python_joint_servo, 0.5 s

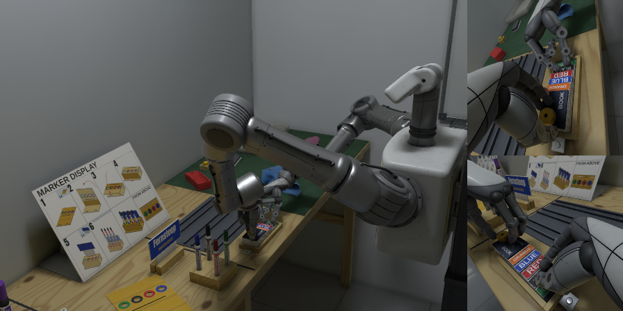R joints 65 65 -91 126 38 -16 90, 519 -51 35, -31 59 -74, 88 47 0, 1, tips 16 38 135, 17 63 135, 7 47 80, -11 44 72. L joints 117 48 -144 118 -37 -10 150, 516 69 53, 0 0 -100, -56 83 0, 34, tips 14 -25 134, 26 -76 136, 7 -76 135, -11 -43 71. Torso joints 631. Base. Camera -184 1319 916, 48 -79 -39, -86 -50 -3
right.servo_j([1.127, 1.131, -1.594, 2.191, 0.665, -0.272, 1.570])
right.gripper.move(0.001)
right.move_thumb(0.016, 0.038, 0.135)
right.move_index(0.017, 0.063, 0.135)
right.move_middle(0.007, 0.047, 0.080)
right.move_ring(-0.011, 0.044, 0.072)
left.servo_j([2.040, 0.835, -2.518, 2.063, -0.637, -0.170, 2.618])
left.gripper.move(0.034)
left.move_thumb(0.014, -0.025, 0.134)
left.move_index(0.026, -0.076, 0.136)
left.move_middle(0.007, -0.076, 0.135)
left.move_ring(-0.011, -0.043, 0.071)
torso.move(0.631)
base.move(0.000, 0.000, 0.000)

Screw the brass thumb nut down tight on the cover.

right.servo_j([1.121, 1.129, -1.591, 2.190, 0.660, -0.275, 1.571])
right.gripper.move(0.003)
right.move_thumb(0.017, 0.036, 0.135)
right.move_index(0.017, 0.063, 0.136)
right.move_ring(-0.011, 0.044, 0.071)
left.servo_j([2.044, 0.831, -2.526, 2.068, -0.637, -0.185, 2.617])
left.gripper.move(0.023)
left.move_thumb(0.015, -0.032, 0.134)
left.move_index(0.026, -0.069, 0.136)
left.move_middle(0.007, -0.069, 0.135)
left.move_ring(-0.011, -0.044, 0.071)
